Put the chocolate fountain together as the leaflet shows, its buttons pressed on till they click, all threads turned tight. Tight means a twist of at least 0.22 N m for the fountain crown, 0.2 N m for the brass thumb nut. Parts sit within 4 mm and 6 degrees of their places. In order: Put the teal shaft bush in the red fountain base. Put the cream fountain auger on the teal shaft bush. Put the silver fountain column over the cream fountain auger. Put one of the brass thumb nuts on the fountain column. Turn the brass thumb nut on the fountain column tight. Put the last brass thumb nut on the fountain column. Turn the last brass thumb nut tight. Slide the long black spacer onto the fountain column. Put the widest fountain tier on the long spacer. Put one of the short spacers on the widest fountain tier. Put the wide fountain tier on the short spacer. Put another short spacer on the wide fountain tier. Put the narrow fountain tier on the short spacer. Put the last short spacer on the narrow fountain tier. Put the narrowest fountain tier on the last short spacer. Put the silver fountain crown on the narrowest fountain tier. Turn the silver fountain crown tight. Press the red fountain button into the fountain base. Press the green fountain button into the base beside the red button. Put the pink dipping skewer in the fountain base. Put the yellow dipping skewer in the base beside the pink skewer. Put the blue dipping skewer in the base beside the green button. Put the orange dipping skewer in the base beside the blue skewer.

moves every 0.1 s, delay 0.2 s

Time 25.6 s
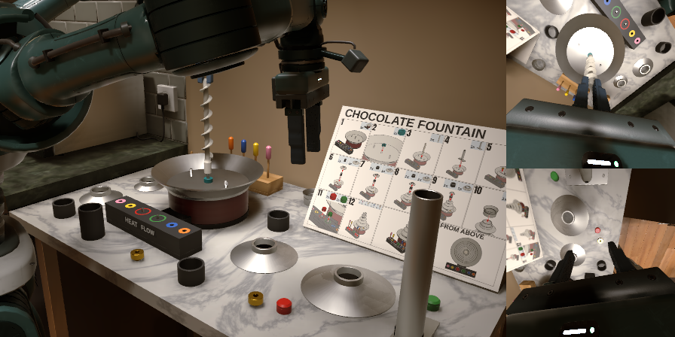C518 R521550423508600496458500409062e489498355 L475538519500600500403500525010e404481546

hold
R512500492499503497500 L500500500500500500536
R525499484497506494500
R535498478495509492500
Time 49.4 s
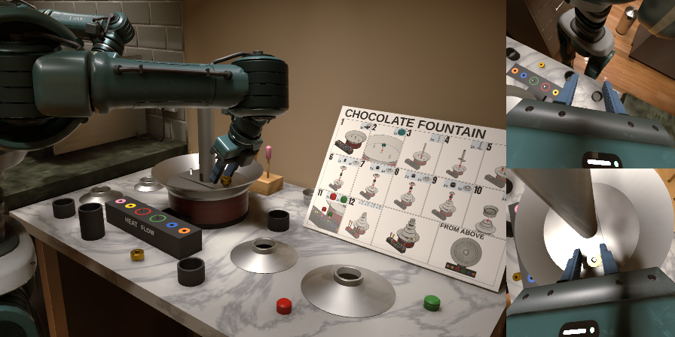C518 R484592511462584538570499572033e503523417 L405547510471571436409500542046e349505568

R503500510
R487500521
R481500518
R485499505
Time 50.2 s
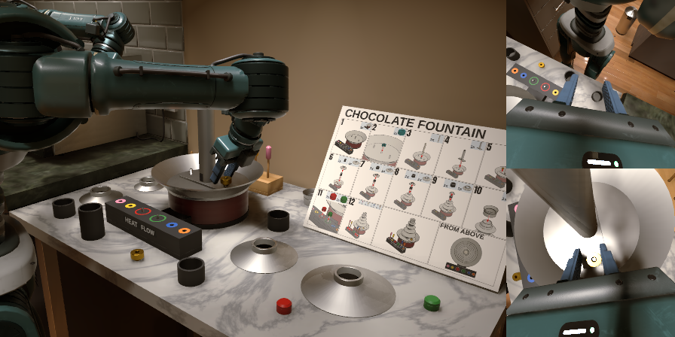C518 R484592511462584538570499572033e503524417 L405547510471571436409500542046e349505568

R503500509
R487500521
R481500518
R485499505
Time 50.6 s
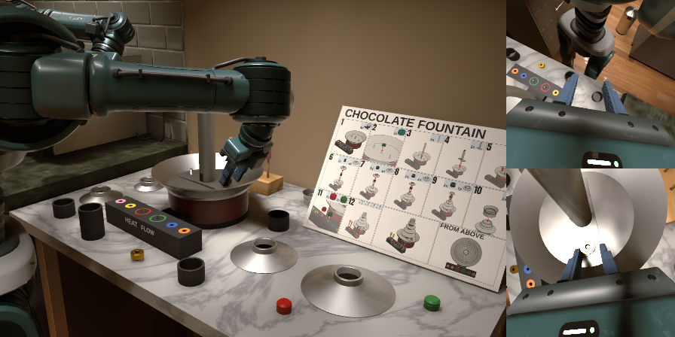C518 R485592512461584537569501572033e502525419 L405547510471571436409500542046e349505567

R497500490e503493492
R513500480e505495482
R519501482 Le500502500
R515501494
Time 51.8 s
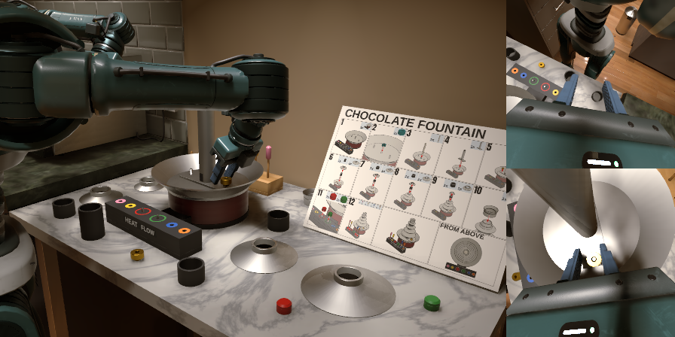C518 R483592512462584538570499572033e503524419 L405547510471571436409500542046e349506568

R503501510e497498512
R487500521e494497521
R481499518
R485499505
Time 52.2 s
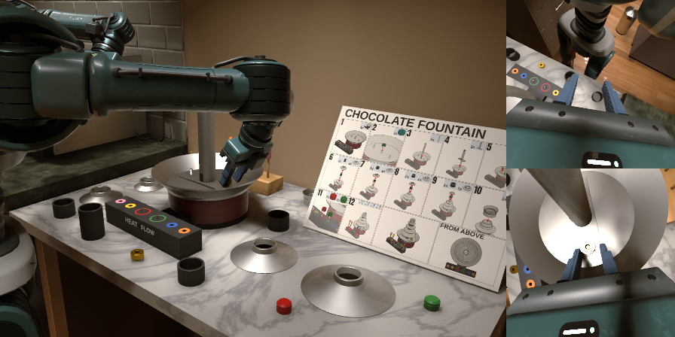C518 R485592512461584537569501572033e502524420 L405547510471571436409500542046e349505568

R497500490
R513500480
R516500480
R508500487
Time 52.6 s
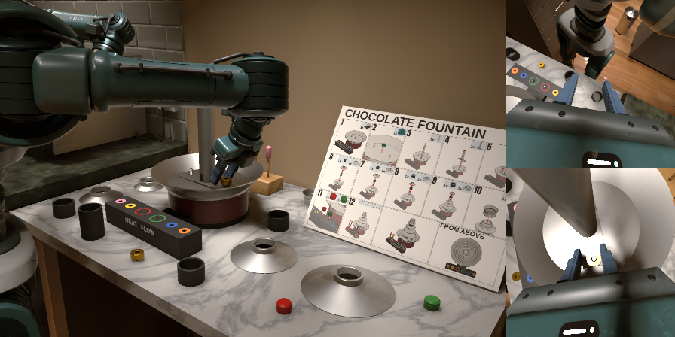C518 R484592511462584538570499572033e503523417 L405547510471571436409500542046e349505568

hold
hold
hold
R502501504
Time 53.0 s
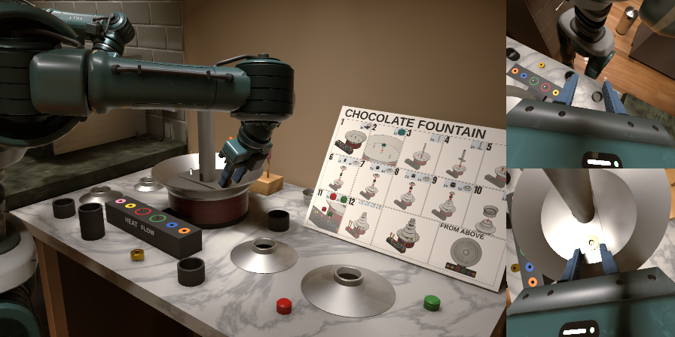C518 R487592507462584538570499571033e504523414 L405547510471571436409500542046e349505568

R504501510
R494500518
R482500520
R483499512
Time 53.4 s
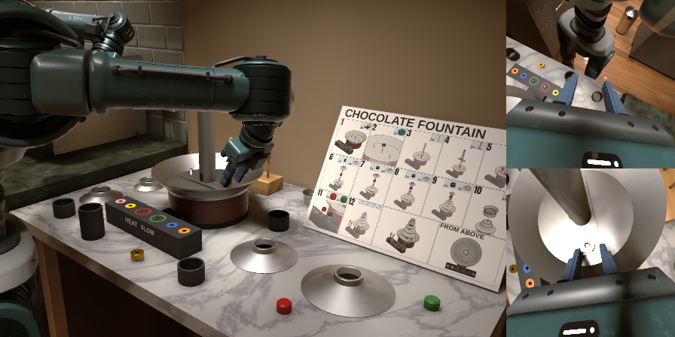C518 R487592510461584537570500572033e503524416 L405547510471571436409500542046e349505568

R490500498
R504501484
R518500479
R518501487
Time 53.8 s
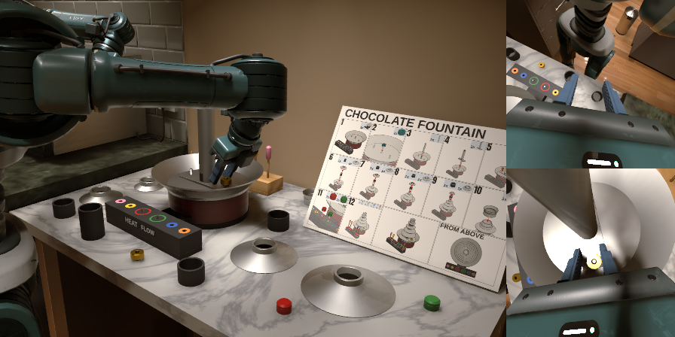C518 R482592513461584538570500572033e502524420 L405547510471571436409500542046e349505568

R510500502
R495500516
R482501521
R483499512
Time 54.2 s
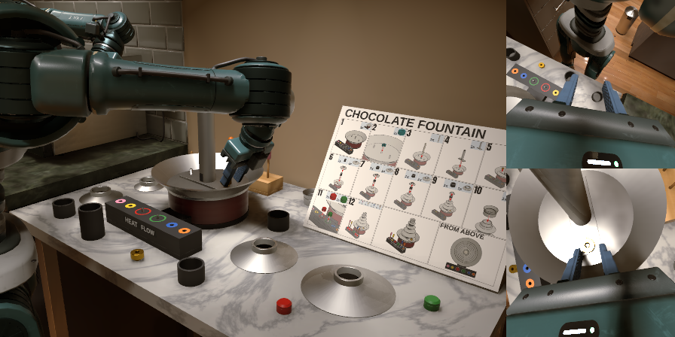C518 R486592511461584537569500572033e503525418 L405547510471571436409500542046e349505568

R490499497
R505500483
R518500479e505498482
R517502488e502500492
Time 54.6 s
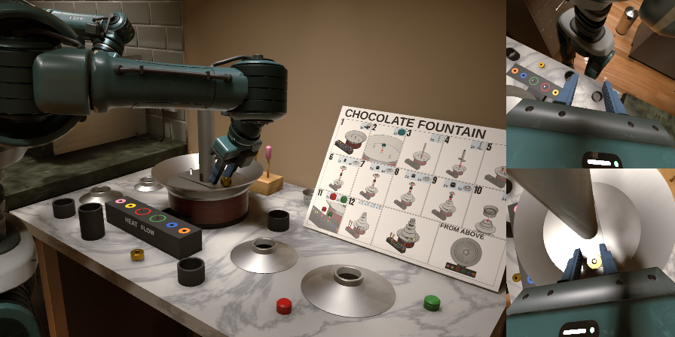C518 R482592513461584538570499572033e502524420 L405547510471571436409500542046e349505568

R510501502e499501505
R495500516
R483500521
R483499512
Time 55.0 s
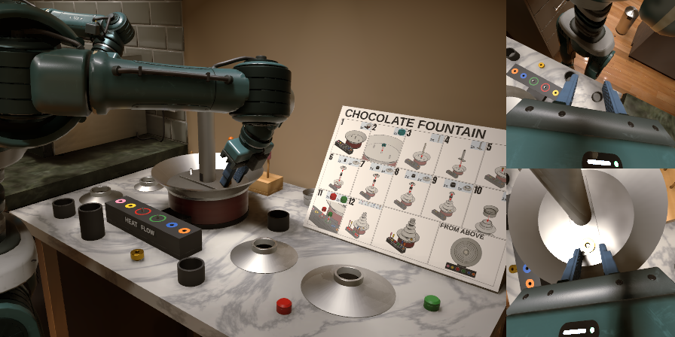C518 R487593510461584538570500572033e503524417 L405547510470571436409500542046e349505568

R490499498
R504501484
R518500479
R518501487
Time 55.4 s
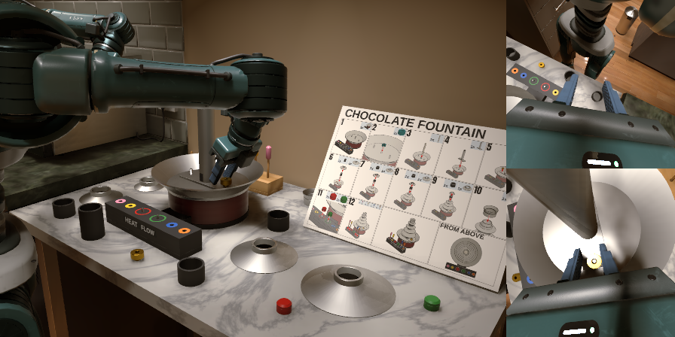C518 R482592513461584538570499572033e502524420 L405547510471571436409500542046e349505568

R510501502
R496500516
R482500521
R483499512
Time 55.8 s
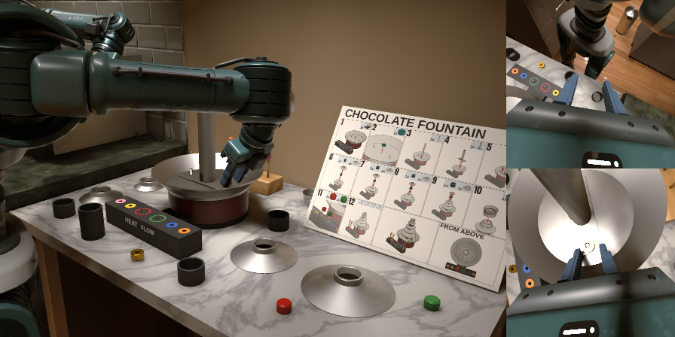C518 R486593511461584537569500572033e503525418 L405547510471571436409500542046e349505568

R490500498
R504500484
R518500479
R518501487
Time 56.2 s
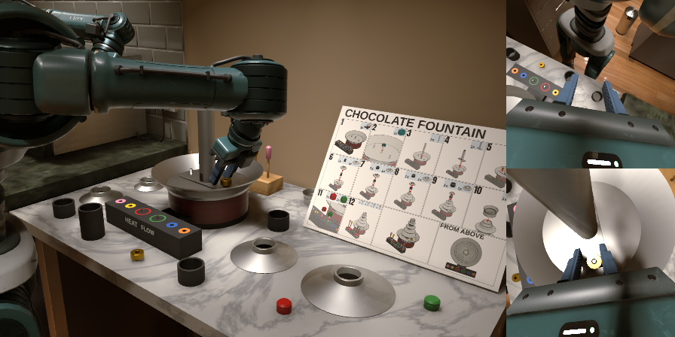C518 R483592512461584538570499572033e503524418 L405547510471571436409500542046e349505568

R510501502e499499506
R495500516
R482500521
R483499512
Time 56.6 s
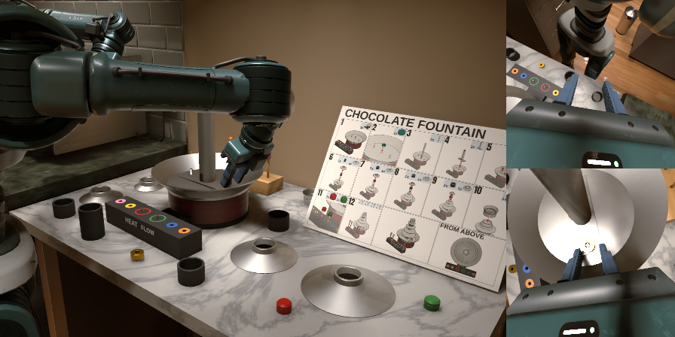C518 R486593511461584537569501572033e503524419 L405547510471571436409500542046e349505568

R490499498
R505500484
R518500479
R517501487
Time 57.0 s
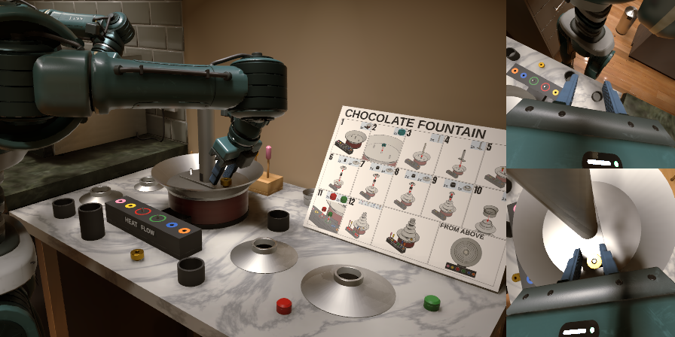C518 R482593513461584538570500572033e502524420 L405547510471571436409500542046e349505568

R510500502
R496500516
R482501521
R482499512
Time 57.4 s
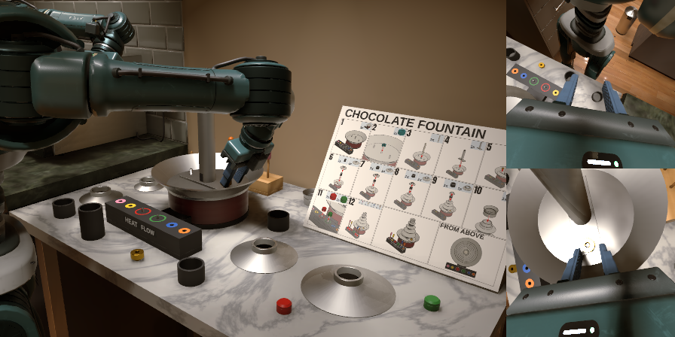C518 R486593511461584537569500572033e503525418 L405547510471571436409500542046e349505568

R489500498
R505501484
R517500479
R514501486
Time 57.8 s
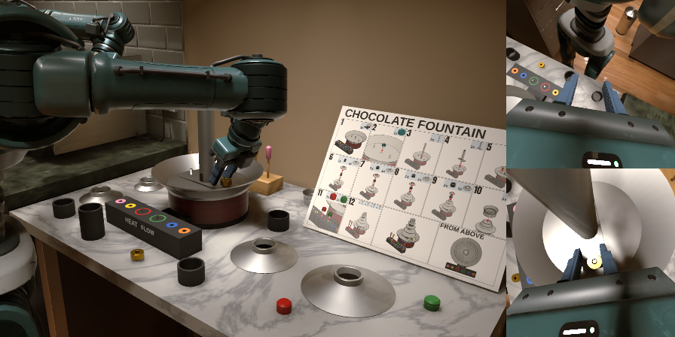C518 R482593512461584538569499572033e503524419 L405547511471571436409500542046e349505568

R503500501
R496500508
R496500507
R498501503
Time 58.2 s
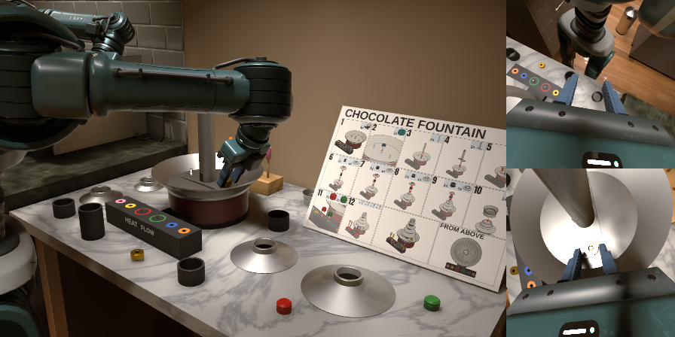C518 R485593511461584538570500572032e503525417 L405547510471571436409500542046e349505568

R500500500
hold
R500500500
R500500500500500500468
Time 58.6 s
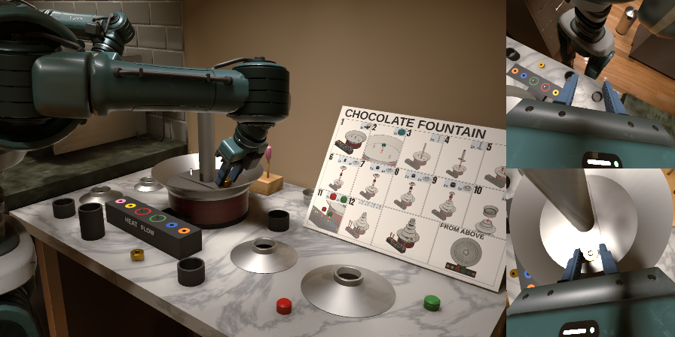C518 R485593511461584538570500572032e503525418 L405547510471571436409500542046e349505568

hold
hold
hold
R500500500500501500500
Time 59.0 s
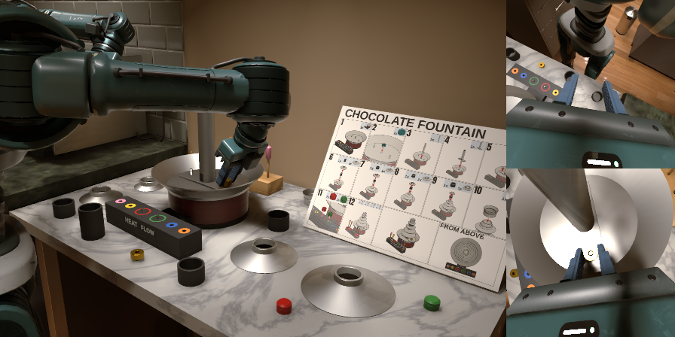C518 R485593511461584538570500572025e503525418 L405547510471571436409500542046e349505568

R500500500500507500500
R500500501500512500500e502490494
R500500501500515500500
R501500500500516500500
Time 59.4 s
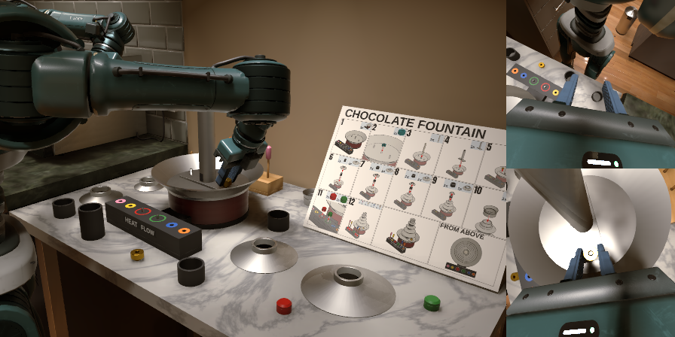C518 R485593511465584541576500565025e503523417 L405547510471571436409500542046e349505568

R501500500500516500500
R501500500500515500500
R500500500500510501500
hold
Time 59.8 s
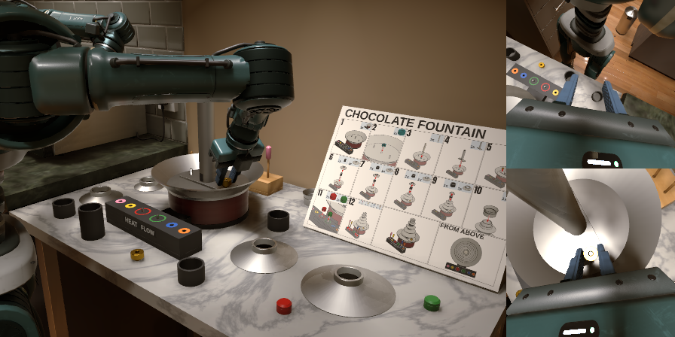C518 R485593512475584548588499547025e504518415 L405547510471571436409500542046e349505568

hold
R500500500499502500540 L507510491501495500500
R501500500499502500540 L515521482502489499500
R501499500500501500540 L520529475504485499500e512500502
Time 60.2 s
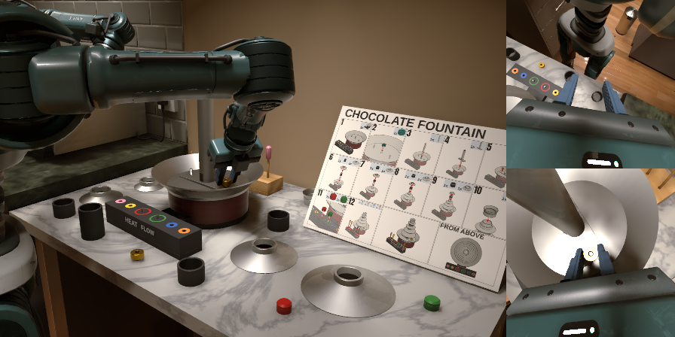C518 R485593512476584549590500544030e504517415 L406549509473571435408500539046e350506568

R501497499 L523533472504483499500e518500502
R501486496 L525535470504482499500e522502503
R504474492 L525536470504481499500e526502502
R507468481499496500500 L524535471504481499500
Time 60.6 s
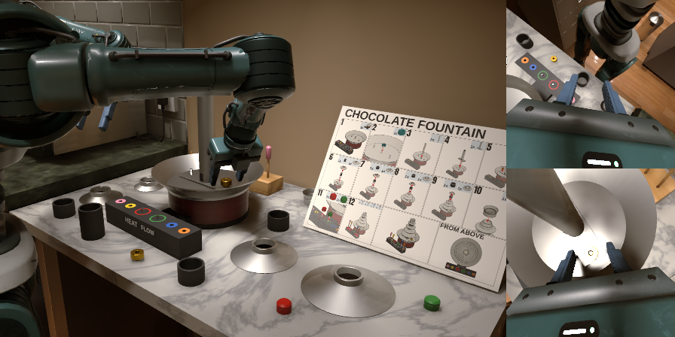C518 R485590511476584549590500544066e504515414 L416563497489575435401500516046e358506569

R509471468498492500500 L525535471504481500500
R512476459498489499500 L526535471505481500500
R513482453498487499500 L525535472505482500500
R513487453498486499500 L522533473504483500500e556496485
